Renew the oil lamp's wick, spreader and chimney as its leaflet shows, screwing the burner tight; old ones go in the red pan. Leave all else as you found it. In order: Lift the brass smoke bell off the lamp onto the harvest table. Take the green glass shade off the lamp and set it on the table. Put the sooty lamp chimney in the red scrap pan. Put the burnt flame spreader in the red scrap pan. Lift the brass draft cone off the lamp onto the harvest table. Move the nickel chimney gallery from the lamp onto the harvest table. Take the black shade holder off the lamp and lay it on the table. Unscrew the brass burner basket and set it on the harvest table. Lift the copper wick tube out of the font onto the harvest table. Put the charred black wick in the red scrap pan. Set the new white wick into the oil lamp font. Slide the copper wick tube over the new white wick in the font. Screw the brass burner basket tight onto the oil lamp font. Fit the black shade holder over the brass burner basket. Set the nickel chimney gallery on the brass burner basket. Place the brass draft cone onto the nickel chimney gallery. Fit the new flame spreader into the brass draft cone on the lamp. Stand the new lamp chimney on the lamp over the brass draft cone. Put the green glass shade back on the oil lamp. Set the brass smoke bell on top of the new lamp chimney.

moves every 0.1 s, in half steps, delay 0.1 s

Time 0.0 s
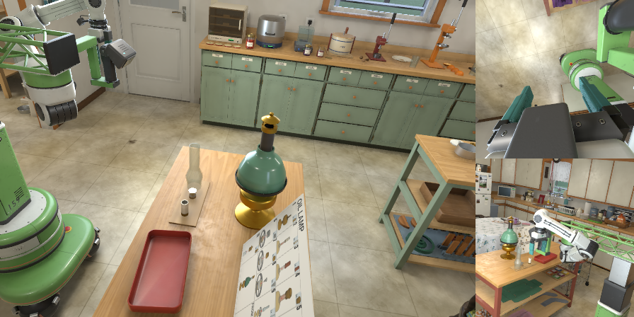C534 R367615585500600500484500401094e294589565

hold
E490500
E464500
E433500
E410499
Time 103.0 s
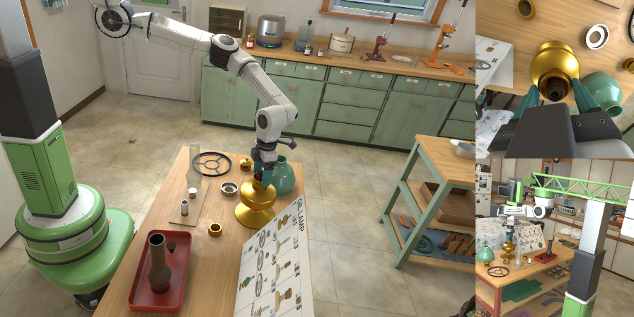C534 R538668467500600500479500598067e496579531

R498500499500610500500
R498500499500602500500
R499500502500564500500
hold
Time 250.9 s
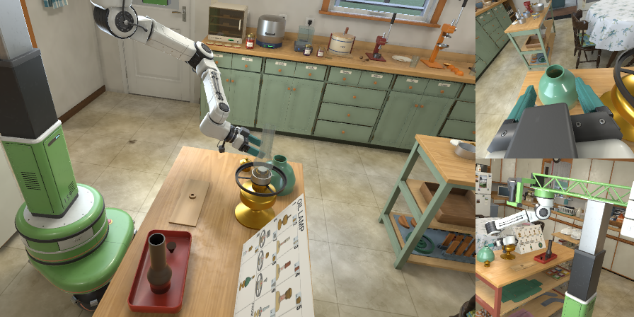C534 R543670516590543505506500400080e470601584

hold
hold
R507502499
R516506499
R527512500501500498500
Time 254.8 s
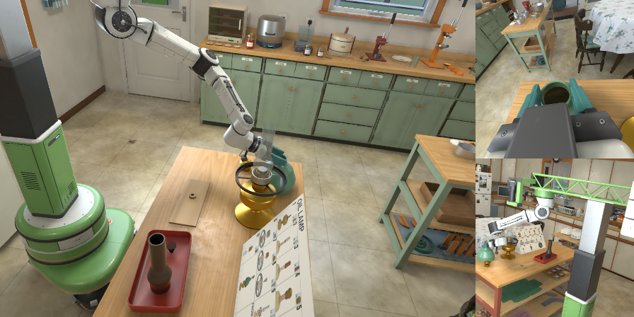C534 R567678518591542505506500400057e476604572

R498404499500496500500e514444527
R500388500499494497500e514438527
R499386497499494497500e514440522
R498386495499494497500e514438518
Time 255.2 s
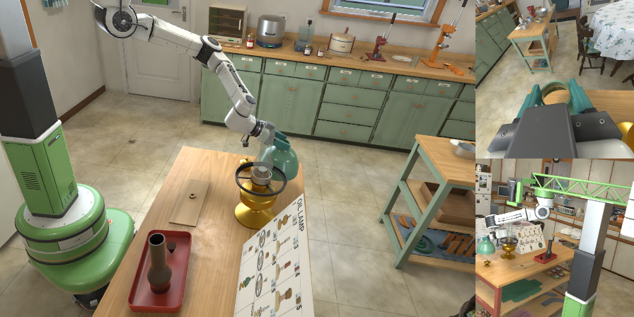C534 R566658518590542508509500400057e479593577

R497384492501494498500e513436515
R495384491501494498500e511440510
R493386488498494499500e511440505
R493386483498494499500e513442497
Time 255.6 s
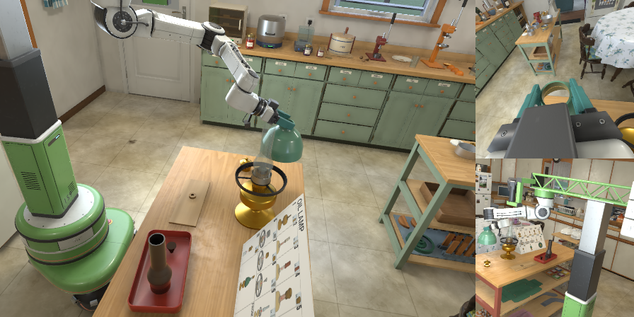C534 R565631516590543513514500401057e482576581

R490386479499494497500e513438495
R487388476501494498500e515438487
R487390471501494498500e516442481
R484392465499494497500e517442475
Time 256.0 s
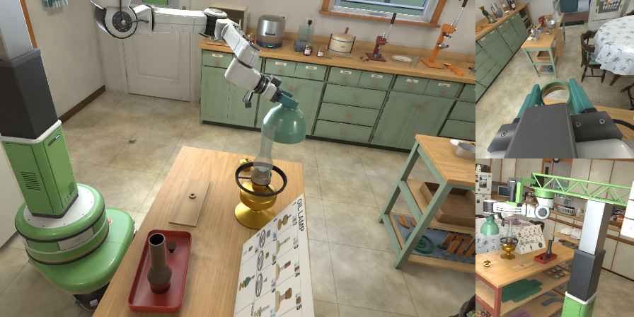C534 R563610511589543516518501402057e484566579

R482394460499494497500e519446467
R476398453499494497500e520450459
R474404445498494499500e520448450
R471410437500494500500e521450444
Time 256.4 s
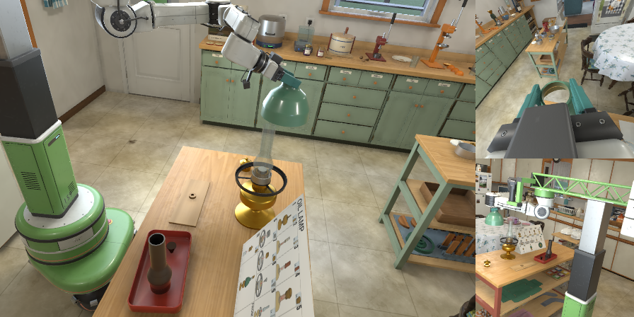C534 R558589502588542520522500402057e488554573

R466418430501494498500e522458433
R462426423499494497500e521458421
R460438418499494497500e518458413
R458450413501494498500e511444405
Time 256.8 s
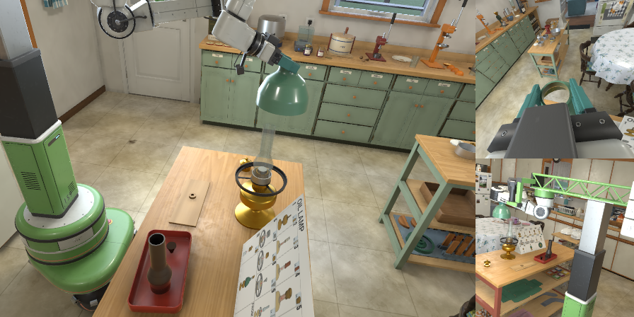C534 R550571485587542525527500404057e494542553

R456472412500496500500e503440399
R463514426500496500500e502468414
R472556448500496500500e505496431
R486576473500496500500e505510453
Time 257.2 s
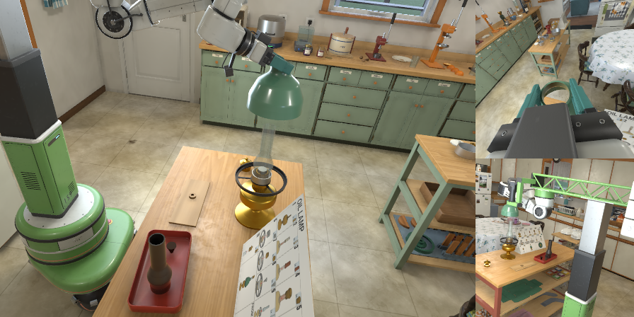C534 R543571470586542528530500405057e494535538

R495576491e506522474
R498570499e506524487
R498562499e503510486
R497556501e503512486
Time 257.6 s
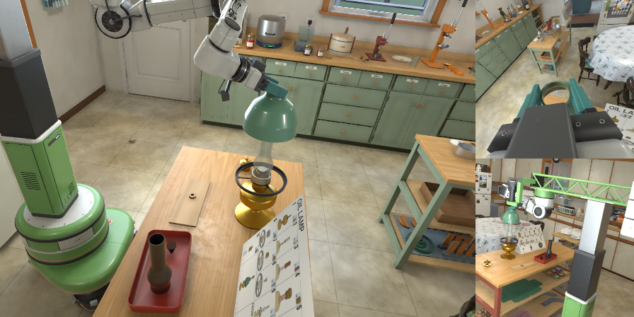C534 R542587468586542529531500405057e496539531

R497554501e504522491
R498556499500500500500e506534487
R498556499e506536492
R500556500e505536489
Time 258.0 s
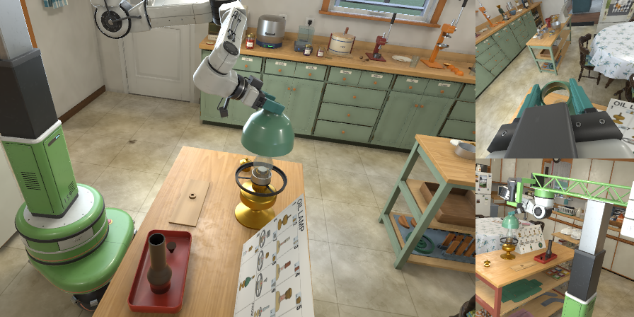C534 R541600468586542529532500405057e497543528

R499558502e504536491
R498556499e504536488
R498556499e503536490
R497556501e502536492
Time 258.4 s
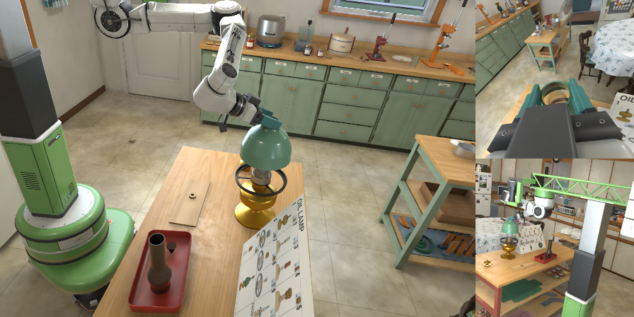C534 R542613468586542529532500405057e498551526

R497556501e502540492
R497556501
R498554499e500536491
R498546499e498530490
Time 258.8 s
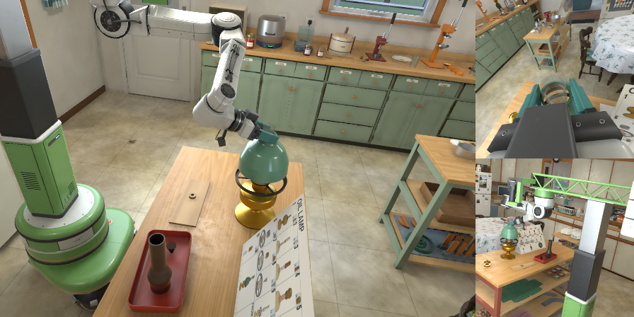C534 R541626468586542529532500405057e498560524

R498536499e498522490
R499520502
hold
hold
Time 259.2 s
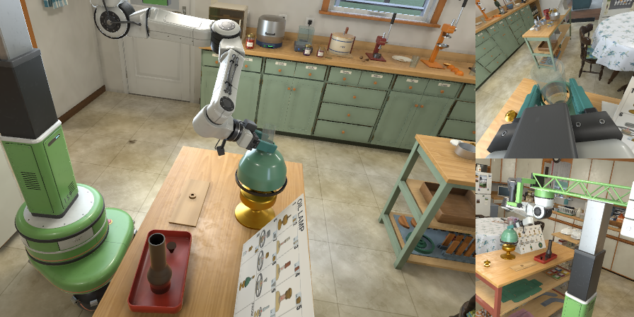C534 R541633468586542529531500405057e498565522

R498496499
R498498499
R498500499
R498504499
R498506499
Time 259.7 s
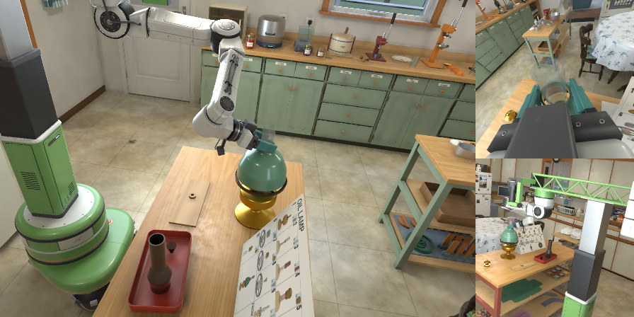C534 R541633468586542529531500405057e498565522

R500508500
R500508500
R497508501
R497508501
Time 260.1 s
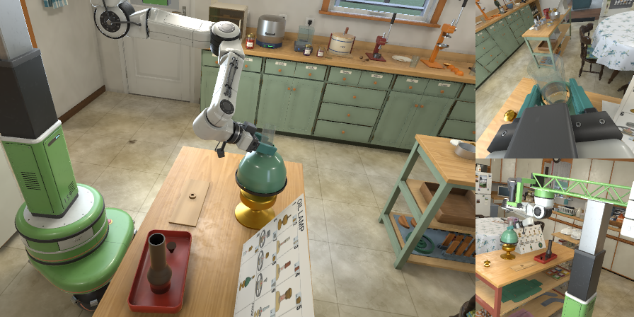C534 R541635468586542529531500405057e497567522

R500506500
R500502500
hold
hold
hold
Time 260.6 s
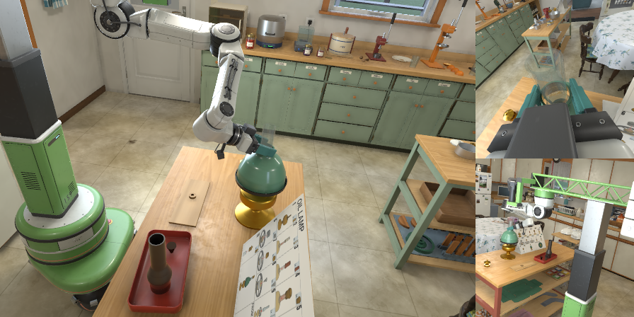C534 R541637468586542529531500405057e497568522

R500498500500500500522
hold
hold
hold
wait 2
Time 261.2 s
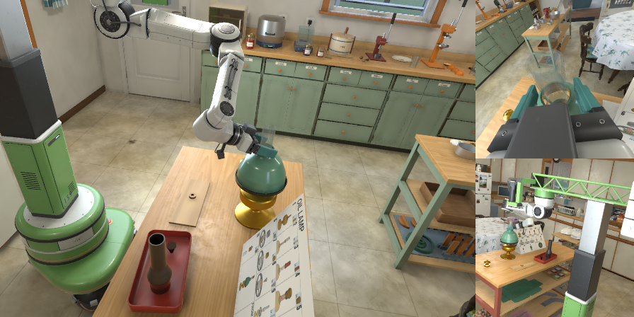C534 R541636468586542529532500405077e497568522

hold
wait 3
R498502499
hold
hold
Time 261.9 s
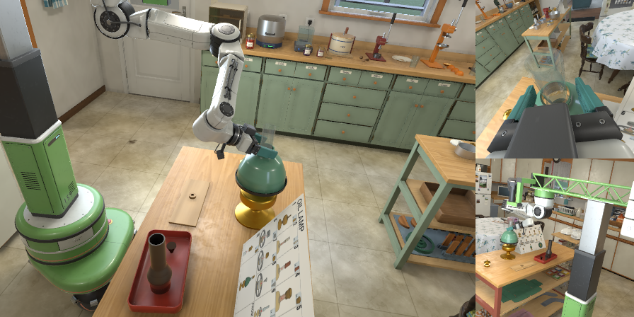C534 R541637468586542529531500405079e497568522

hold
R486492497
R467482490e500490491
R443470481e498484477
R421462475500500500494e497466461
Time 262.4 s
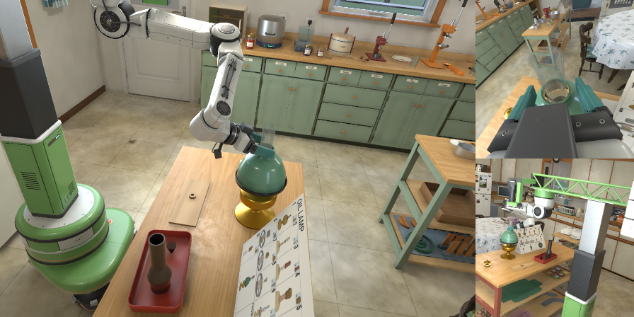C534 R538635467586542529531500405079e497568521

R410464478500506509500e498442459
R412474493502512519500e495426473
R433498527503514526500e501448516
R457526561504514529500e508476566
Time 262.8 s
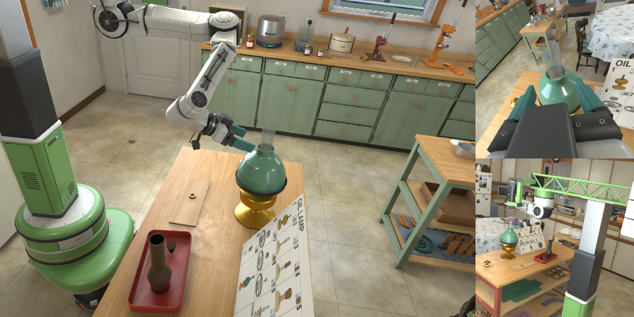C534 R520628463585548524527502404079e496556514

R481546584503516530500e509490600
R498556590502518532500
R511560590502518532500
R517562588502518532500
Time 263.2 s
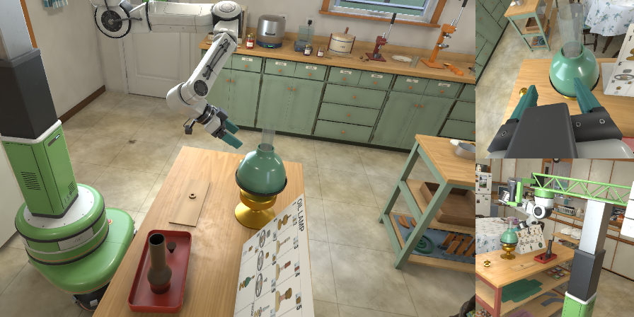C534 R515636479575565516513509401073e498553533

R521560588502520532500
R522560587502520532500
R522560587502518532500e469492594
R523560585502518532500e471490573
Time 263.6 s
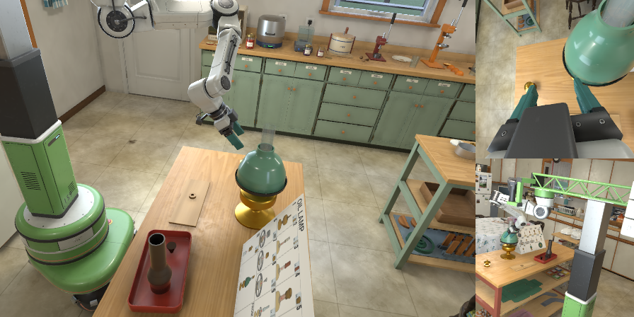C534 R519650498559580508497512401073e494553559

R524562583500518531500e474492558
R524562583500518531500e472514562
R522564582502520532500e468548569
R520568581503520530500e465566567
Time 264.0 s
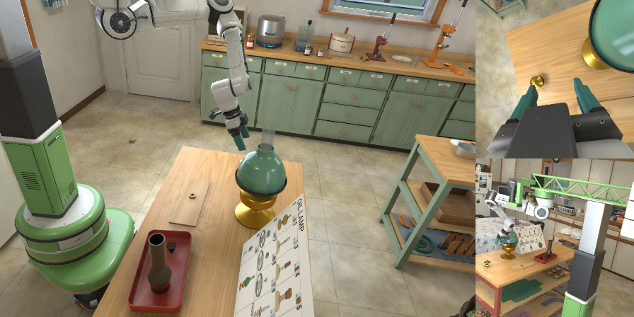C534 R524664516539592502481510402073e487553573

R517574578503520530500e465580552
R517574573502520532500e473582531
R516574563501518530500e476590517
R508574551501518525500e481592502
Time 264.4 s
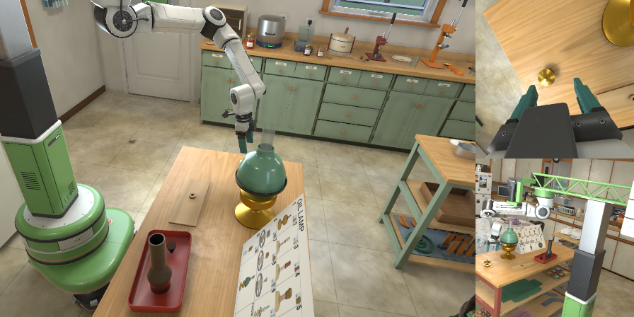C534 R528679533516599500465506406073e481569584

R502560532502514519500
R502540514501508512500
R500520504501504507500
hold
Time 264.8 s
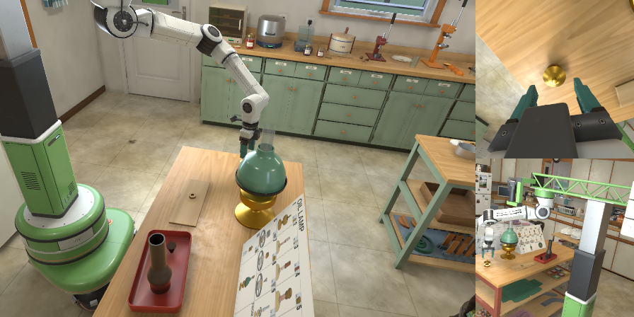C534 R530692540501600499456500410073e478584583

hold
hold
R500506500
R500514500
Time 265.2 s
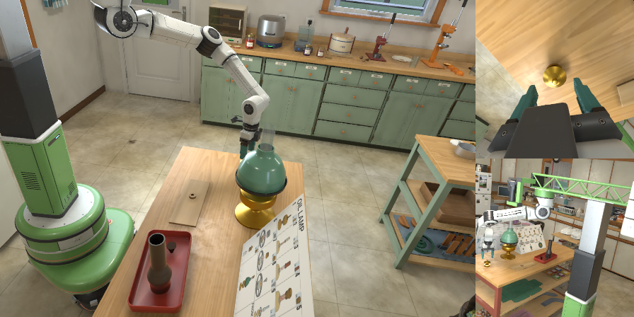C534 R530693541500600500456500410073e478585583

R499528497501502498500
R498538499
R500542500
R500540500
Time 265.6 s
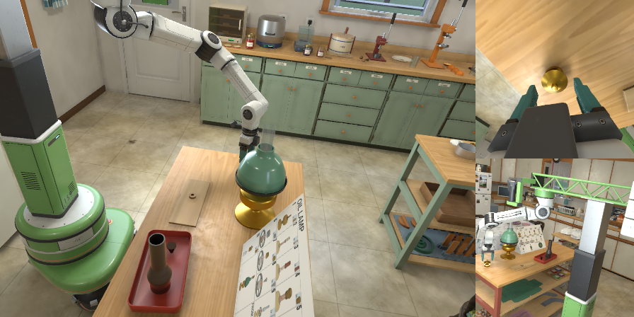C534 R529700540501600500455500411073e478589581

R500530500e503520486
R500520500
hold
hold
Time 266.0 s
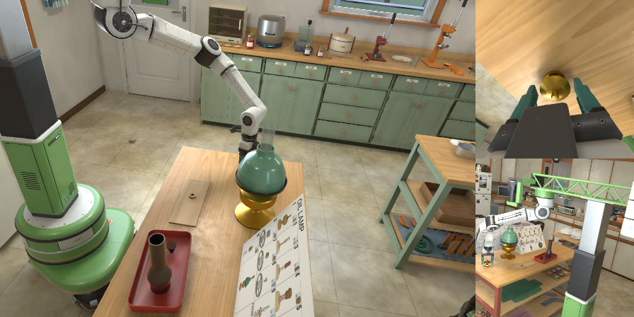C534 R530706540501600500455500411073e478594578

hold
R500500500500500500479
hold
hold
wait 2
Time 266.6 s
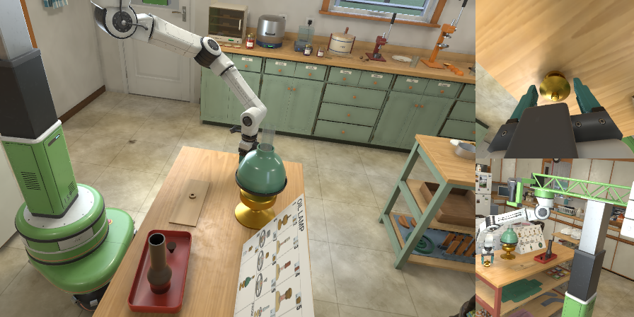C534 R530706540501600500455500411068e478594578

hold
R498498499500500500493
hold
hold
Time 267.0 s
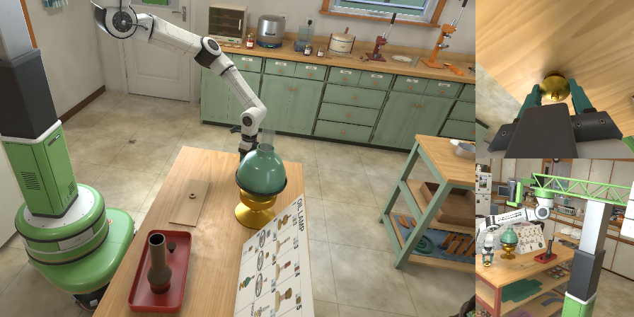C534 R530706540501600500455500411056e478594578

hold
R501482498
R501462494
R503434479
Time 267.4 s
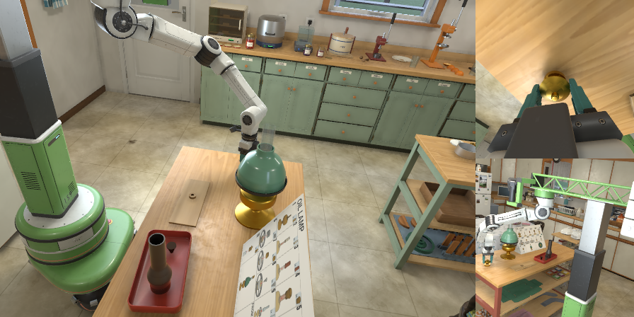C534 R530703540501600500455501411056e478593578

R504412464e519434507
R505400453e521426502
R505398449e523428494
R504400446
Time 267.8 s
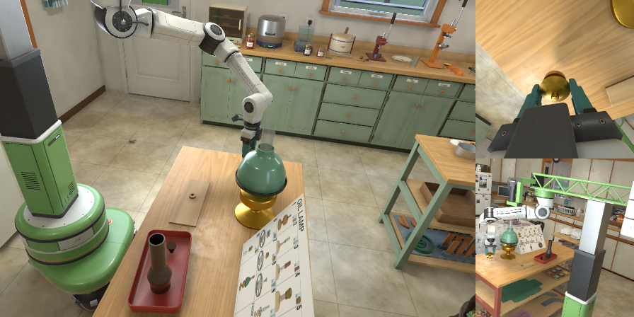C534 R531682531501600500455501411056e483577580

R504400446
R505402445
R507400445e517438479
R507402445e519438476
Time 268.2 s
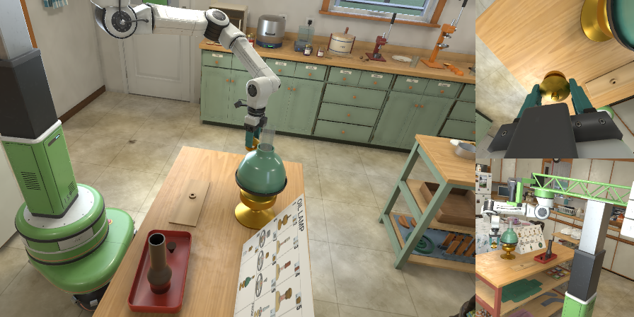C534 R532663520501600500455501411056e485568578

R505402445e515442474
R504402442e512446470
R506402443e511444468
R505404445e511450465
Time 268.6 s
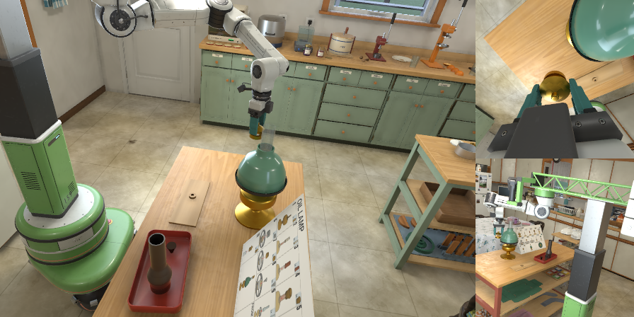C534 R533642508501600500455501411056e488554572

R508398444e509448464
R506404443e509452460
R507404441e509454455
R506406438e508458453
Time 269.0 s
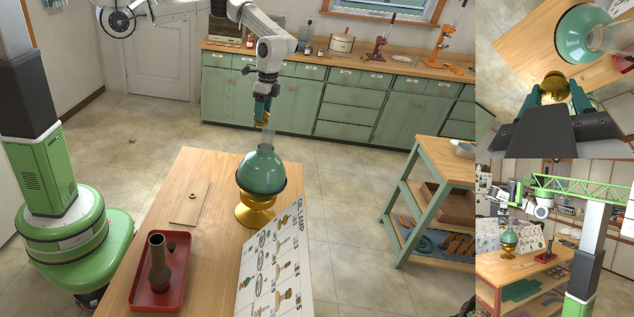C534 R534621496501600500455501411056e490543564

R505408436e506458447
R505412431e505460440
R507416428501500498500
R508442424
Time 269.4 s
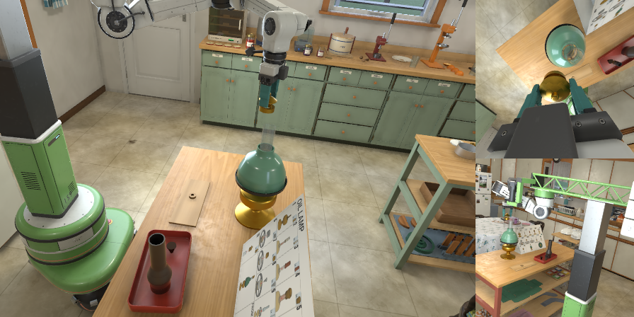C534 R536599479501600501455501411056e492533549

R508474426
R507522445
R504556469e512530470
R501562485e508528488
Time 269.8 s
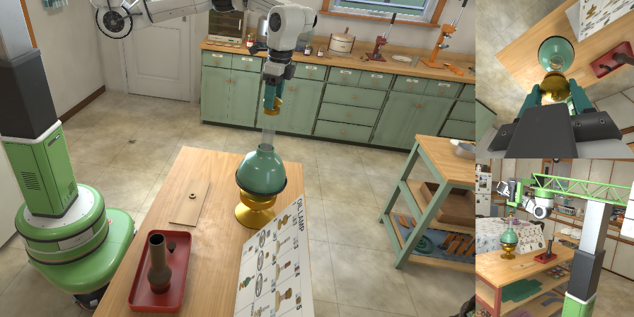C534 R537600468501600501455501411056e494534539

R499544493e505522498
R500522500e503510499
hold
hold
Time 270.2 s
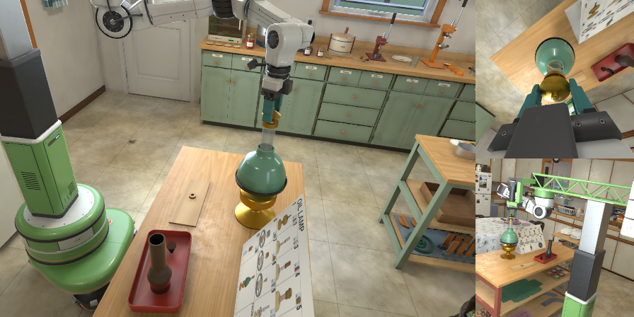C534 R538608467501600501455501411056e495539537

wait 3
R499502502
R499506502499498502500
R500508500
R498508499
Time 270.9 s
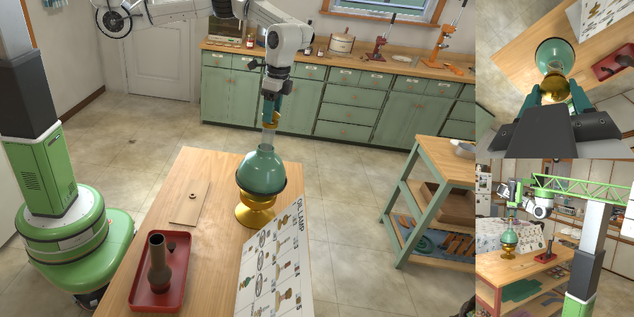C534 R538609467501600500455501411056e495539537

R498508499
R500508500
R500508500
R498508499
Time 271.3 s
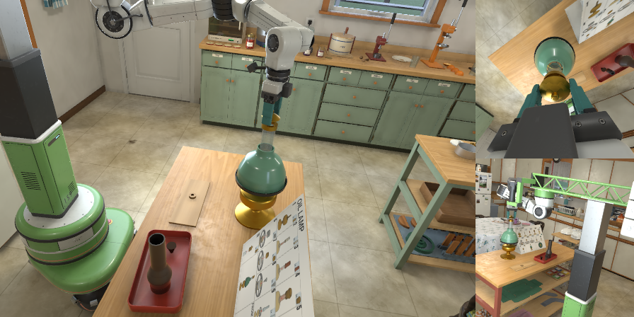C534 R538611467500600500456501410056e496541537

R498506499
R500504500
R500502500
hold
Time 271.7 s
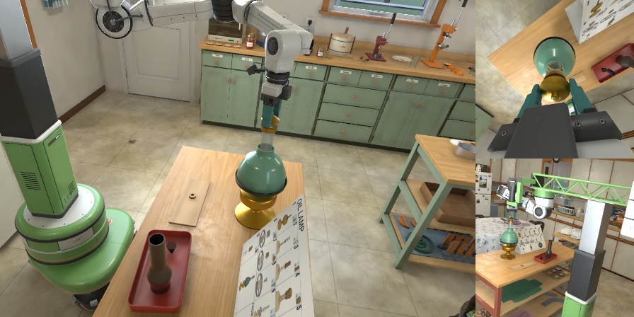C534 R537612467501600500456501410056e496542537

hold
R500500500500500500518
hold
hold
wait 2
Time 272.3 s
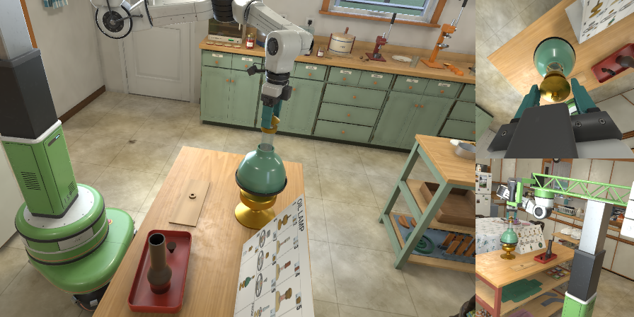C534 R538613467501600500456501410068e496542537

hold
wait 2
R498484499
R493466496
R479446488
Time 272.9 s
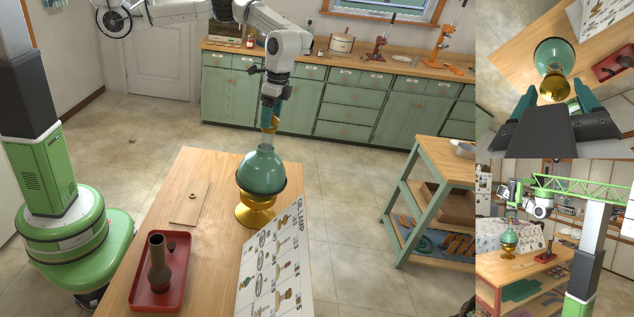C534 R537612467500600500456501410074e496541537

R465436476e491458491
R450442462e489458486
R440456455e490466479
R433470449e493474474
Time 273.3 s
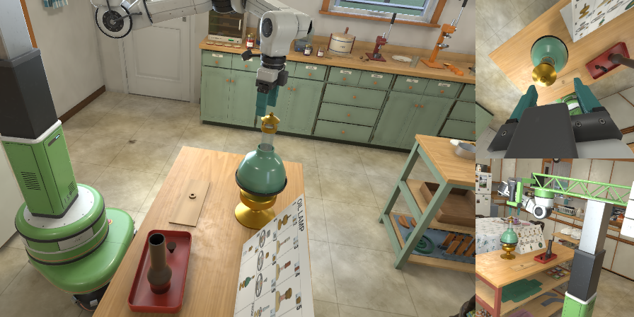C534 R531600462501600500456501410074e494533536

R433478449e494480472
R446488460
R464496473
R482498487e503508495
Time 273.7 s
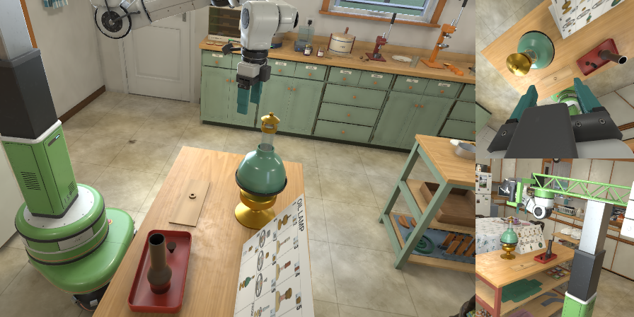C534 R517595452501600500456501410074e493529530

hold
hold
hold
hold
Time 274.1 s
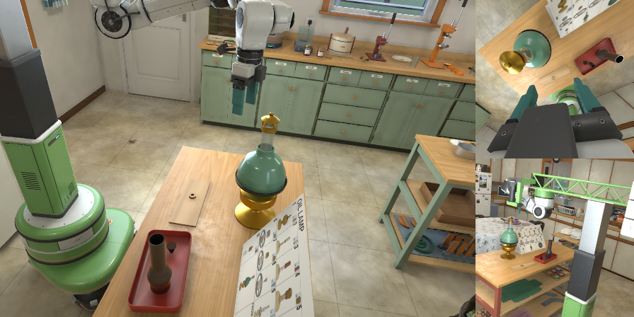C534 R515595450501600500456501410074e493530529

hold
hold
hold
hold
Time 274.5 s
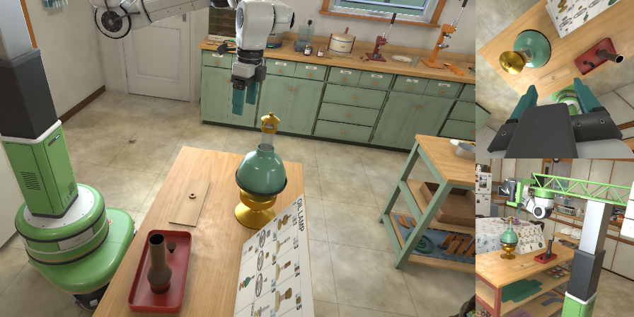C534 R515595450501600500456501410074e493530529

hold
hold
hold
hold
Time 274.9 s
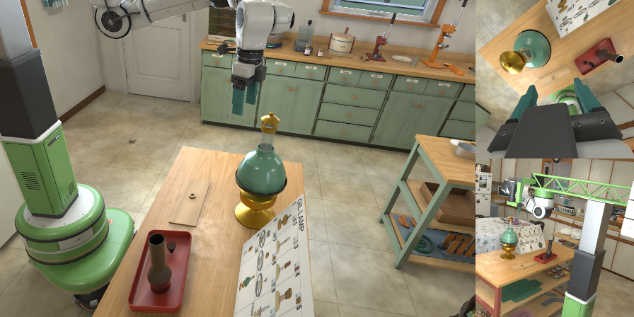C534 R515595450501600500456501410074e493530529

done
